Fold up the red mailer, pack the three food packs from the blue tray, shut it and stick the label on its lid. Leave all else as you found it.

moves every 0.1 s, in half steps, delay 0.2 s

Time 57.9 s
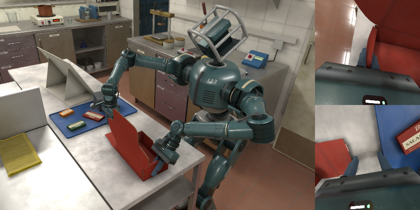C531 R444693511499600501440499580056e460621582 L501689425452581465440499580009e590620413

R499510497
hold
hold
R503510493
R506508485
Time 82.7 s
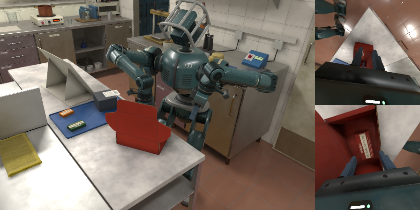C531 R487669489500600500534500594066e447604551 L542642463475597509467500406028e620610487

R404500540e442502561
R402502541e446506563
R404502540500498500500
R404500537500494500500
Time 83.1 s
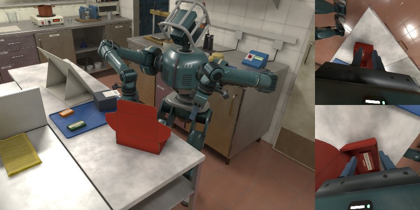C531 R467668498500600500534500594066e434603564 L542642463475597509467500406028e620610487

R401500534500486500500
R401500529501474501500
R397502521501460501500
R400502513501448501500e482518528
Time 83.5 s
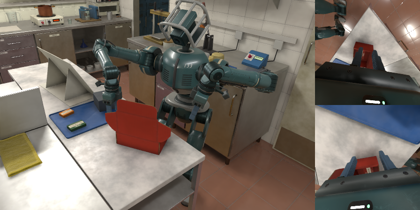C531 R446668506500600500529500596066e424606577 L541642463475597509467500406028e620610487

R399504506500436500500e488516519
R405504500499430501500e491516508
R409504499499428501500e494516500
R414502498500428503500
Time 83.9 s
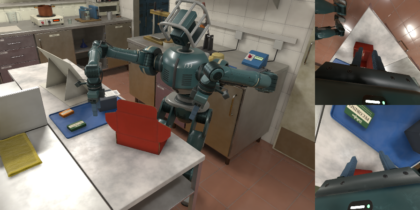C531 R427668509500600500499500600066e420610584 L541642463475597509467500406028e620610487

R419502498501432501500
R429502497501442501500
R449502498499458501500
R476502500499478501500
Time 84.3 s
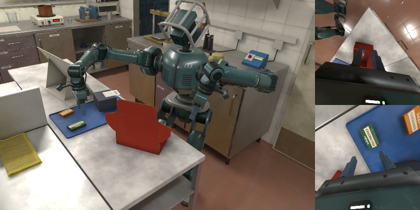C531 R406669509500600500445500584066e419614583 L542642463475597509467500406028e620610487

R494500500
hold
hold
R496522501500498500506
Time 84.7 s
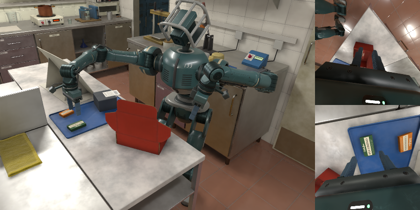C531 R399669509500600500430500571066e419615581 L541642463475597509467500406028e620610487

R490548504500494500500
R490572504
R494582503500498500500
R499570501
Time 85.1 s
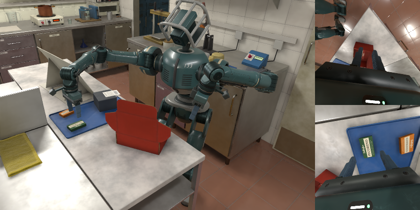C531 R399674509500600500428500570072e419617581 L542642463475597509467500406028e620610487

R500548500
R499530499
R500522500
hold
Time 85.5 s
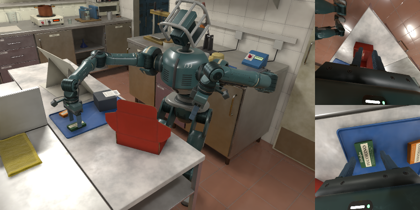C531 R398688510500600500428500569072e418624581 L541642463475597509467500406028e620610487

hold
R500500500
hold
R500500500500500500475
hold
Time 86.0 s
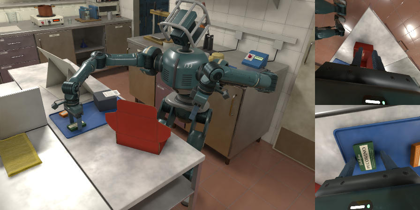C531 R398691510500600500428500569072e418625581 L542642463475597509467500406028e620610487

hold
hold
hold
hold
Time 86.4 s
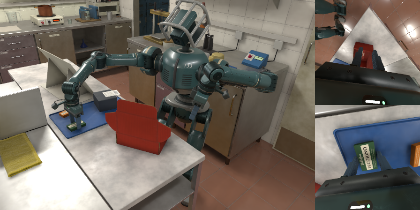C531 R398691510500600500428500569050e418625581 L542642463475597509467500406028e620610487

hold
R500500500500500500497
R500496500
R500474500
R501448499e503474503
R503420500e506458503
R508406500500506500500e507456505
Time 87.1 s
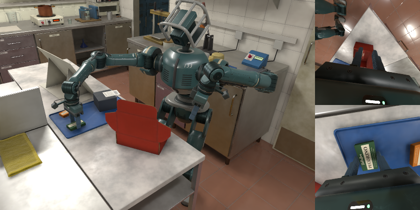C531 R398691510500600500428500569049e418624581 L541642463475597509467500406028e620610487

R530414500500524500500
R552436501501542499500
R572466502501556499500
R584486499500566500500
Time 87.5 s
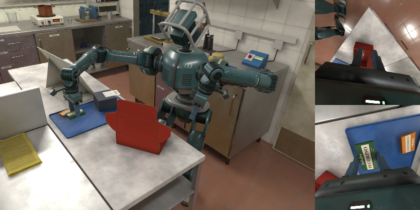C531 R399674510500600499431500572049e419616582 L541642463475597509467500406028e620610487

R588498501500570500500
R589502499501570499500
R591502498500568497500
R591502495499562499500e512478486
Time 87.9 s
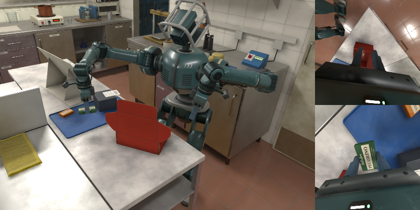C531 R415667510499600500466500594049e419611584 L541642463475597509467500406028e620610487

R592502488500554500500
R597502481500546500500
R600502473501534499500
R599500469500522497500
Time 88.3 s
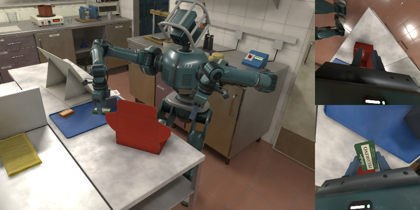C531 R436668508499600500517500599049e422607581 L541642463475597509467500406028e620610487

R598500462e543484441
R595500459500504500500
R595500456
R594500457
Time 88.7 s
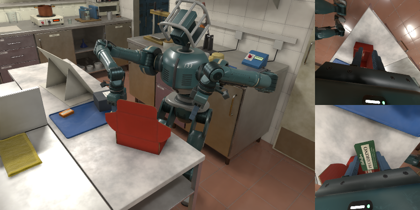C531 R457668502500600500534500594049e429604570 L541642463476597509467500406028e620610487

R594500457
R589502458
R571518462
R542538469
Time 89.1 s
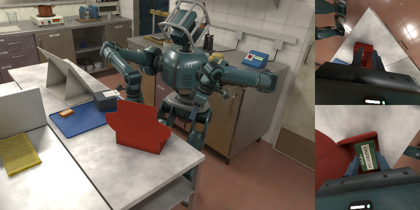C531 R477668492500600501535500594049e441604556 L541642463475597509467500406028e620610487

R516558479
R503568492e503528486
R499568499e498526491
R499558499e499524493
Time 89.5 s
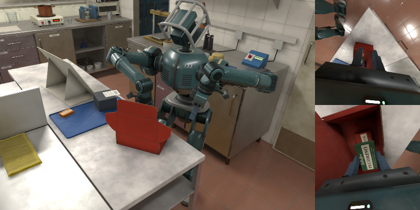C531 R488675486500600501535500594049e449608548 L541642463475597509467500406028e620610487

R500542500
R500524500
R500510500
hold
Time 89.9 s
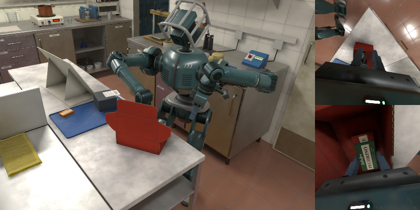C531 R488687485500600500534500594049e449613546 L542642463475597509467500406028e620610487

hold
R500500500
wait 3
R500500500500500500509
hold
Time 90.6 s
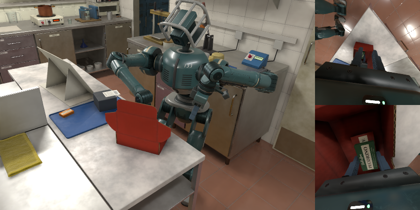C531 R488688485500600500534500594049e449614546 L542642463475597509467500406028e620610487

hold
R499500499
hold
R500484500
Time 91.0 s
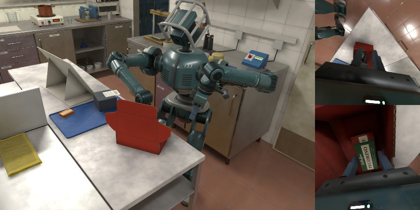C531 R488688485500600500534500594058e449614546 L542642463475597509467500406028e620610487

R501464501
R501440501
R500424503
R485424516
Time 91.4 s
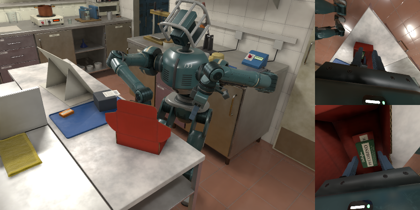C531 R488683485500600500534500594058e449612546 L541642463475597509467500406028e620610487

R467436535
R442460546
R418484543
R405500541e439498561
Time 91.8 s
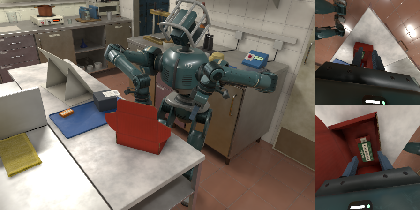C531 R483668490500600500534500594058e446605552 L542642463475597509467500406028e620610487

R404502540e445498561
R403500543
R405500541
R402500541500508500500
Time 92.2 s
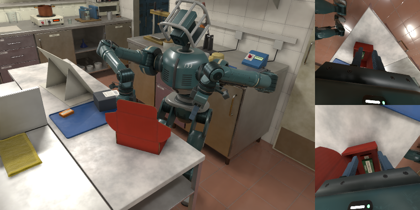C531 R464668499500600500534500594058e433603565 L541642463475597509467500406028e620610487

R405500541500520500500
R406500540500538500500
R411502539501554501500e478502553
R424500532501566501500e486498543
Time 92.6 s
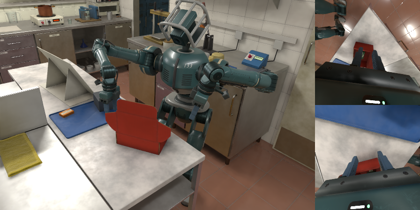C531 R444668508500600500544500590058e423606578 L541642463475597509467500406028e620610487

R440500526500570500500e490498534
R447500522500570500500
R450502522500570500500
R451500521500570500500
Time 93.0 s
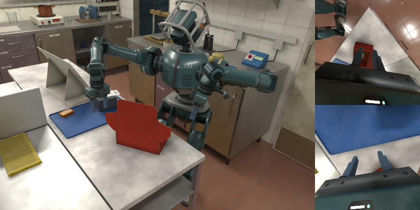C531 R428668515500600500581500559058e420606588 L542642463475597509467500406028e620610487

R451502521500572500500
R453502519500572500500
R451500521500572500500e498494518
R451500521500570500500e498496518
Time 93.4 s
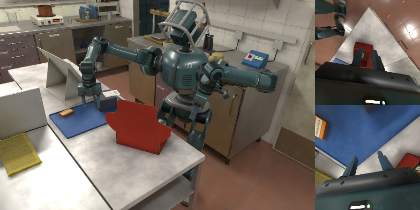C531 R418668519500600500599500510058e418607593 L542642463475597509467500406028e620610487

R452500522500570500500e494508517
R452502522500572500500e491518517
R451502521500572500500e492516515
R453502519500570500500e495508513
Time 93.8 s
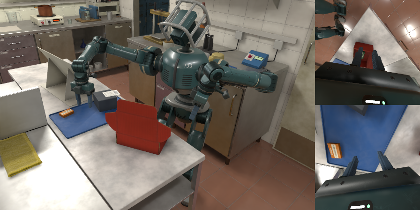C531 R409668523500600500594500465058e417608598 L542642463475597509467500406028e620610487

R451500521500570500500
R451500521500572500500
R451500521500572500500e495514510
R452502522500572500500e494516508
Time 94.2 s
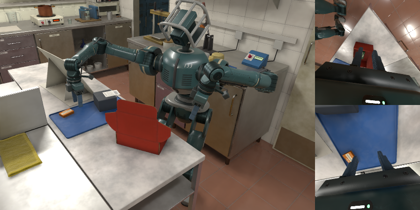C531 R397669529500600500558500418058e416610601 L541642463475597509467500406028e620610487

R451502521500572500500
R451500521500572500500
R452500522500570500500
R450502522500572500500
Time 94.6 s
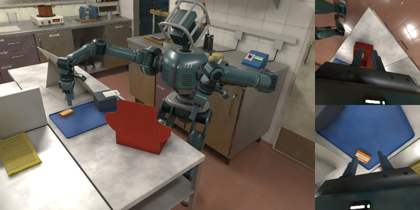C531 R387669533500600500508500400058e415612602 L541642463475597509467500406028e620610487

R451502521500570500500
R458502517500562500500
R467500514500550500500
R481500509500530500500
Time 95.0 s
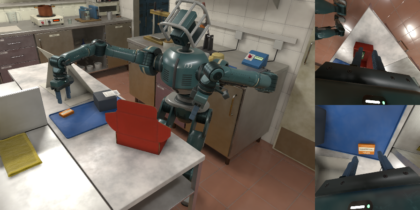C531 R376669538500600500457500410058e414613602 L541642463475597509467500406028e620610487

hold
hold
hold
R501506501508502509532
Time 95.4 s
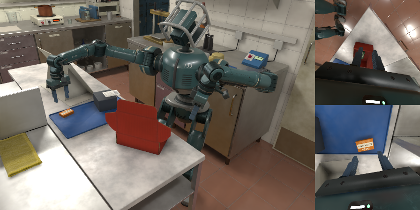C531 R373669539500600500441500419058e414614602 L541642463475597509467500406028e620610487

R504512502516506520500e501500499
R507516502523508531500e500502492
R507524505526508534500
R507550505522506526500e499512482
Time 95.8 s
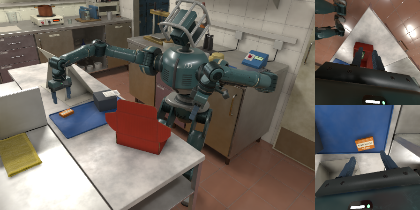C531 R374671540490599508439500421077e415614601 L541642463475597509467500406028e620610487

R506576503515504516500e495532483
R501576501507502507500
R500562500
R500540500
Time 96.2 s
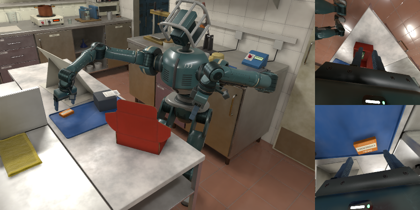C531 R375683540474594522436501423090e414617598 L541642463475597509467500406028e620610487

R500526500
R500512500
R500504500
hold
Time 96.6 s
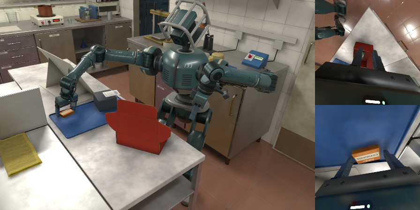C531 R375691540474594522436500423090e414621597 L541642463475597509467500406028e620610487

hold
R500500500500500500477
hold
hold
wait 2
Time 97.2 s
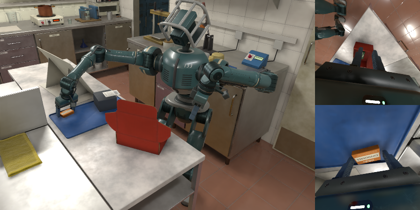C531 R375691540474594522436500423081e414621597 L541642463475597509467500406028e620610487

hold
hold
hold
R500484500
R500458500
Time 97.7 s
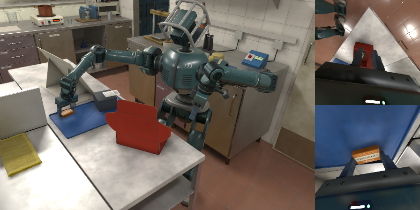C531 R375691541474594522436500423069e414621597 L541642463475597509467500406028e620610487

R501428499
R504406499500496500500
R513406493500482500500
R527426488500462500500
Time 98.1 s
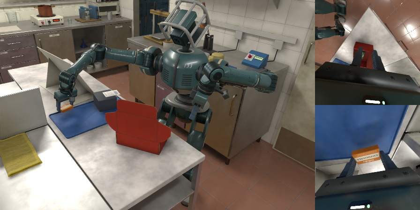C531 R375680540474594522436500423069e414618598 L541642463475597509467500406028e620610487

R540456482501444501500
R549480477501432501500
R553496472500426500500e499496531
R556502473500426500500e499498528
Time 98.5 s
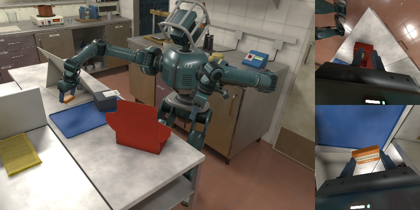C531 R381667537468594513463500407069e415613602 L541642463475597509467500406028e620610487

R556502473500426500500e499502525
R559502473500426500500
R559500473500424500500
R559500473501424499500
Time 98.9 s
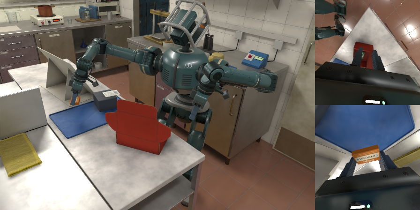C531 R393667531466594494518500402069e414613608 L542642463475597509467500406028e620610487

R561502471501424499500
R561502471500424500500
R558500471500424500500e500500503
R556500473500426500500e500498497
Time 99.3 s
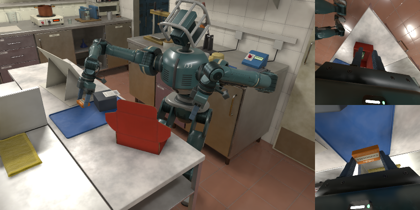C531 R406667525475594477567500426069e414615612 L541642463475597509467500406028e620610487

R559500470500424500500e500498492
R558502471500424500500
R558500471499424499500
R556500473500426500500
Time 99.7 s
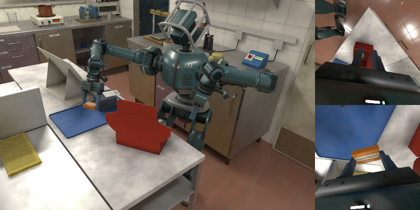C531 R419667519490594467596501473069e414615611 L542642463475597509467500406028e620610487

R561500471500424500500
R568500470500424500500
R576502468500426500500e508490444
R588502463500430500500
